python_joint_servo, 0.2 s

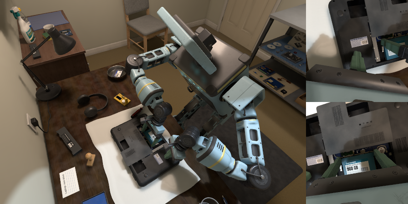R joints 130 2 -104 99 -110 80 101, 499 62 46, 41 -1 -91, -1 -100 1, 99. L joints 85 55 -51 131 -119 88 39, 479 215 61, 37 -19 -91, -42 -91 1, 0. Torso joints 299. Base. Camera 756 495 923, -36 -55 -75, -85 53 2
right.servo_j([2.270, 0.033, -1.819, 1.725, -1.921, 1.388, 1.768])
right.gripper.move(0.099)
left.servo_j([1.475, 0.964, -0.891, 2.281, -2.072, 1.531, 0.683])
left.gripper.move(0.000)
torso.move(0.299)
base.move(0.000, 0.000, 0.000)

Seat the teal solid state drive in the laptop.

right.servo_j([2.266, 0.039, -1.818, 1.725, -1.918, 1.381, 1.765])
right.gripper.move(0.110)
left.servo_j([1.477, 0.963, -0.892, 2.281, -2.072, 1.532, 0.683])
